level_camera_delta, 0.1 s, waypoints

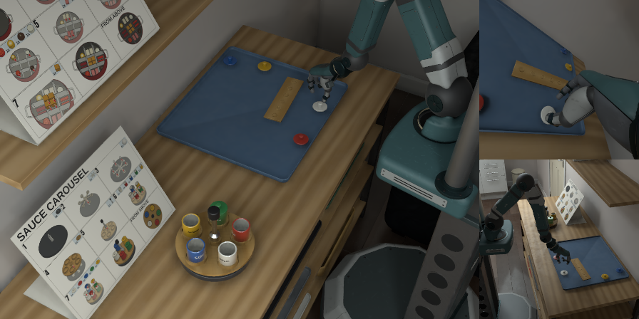R 252 1390 1601, 0 100 -1, -61 0 79, 23, tips 15 20 124, 15 74 126, 6 43 74. Base. Camera 1473, 0 73 69, 100 0 0

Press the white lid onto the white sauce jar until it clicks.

R511509516501504500499t500500500i500500500m500500500 B500500500
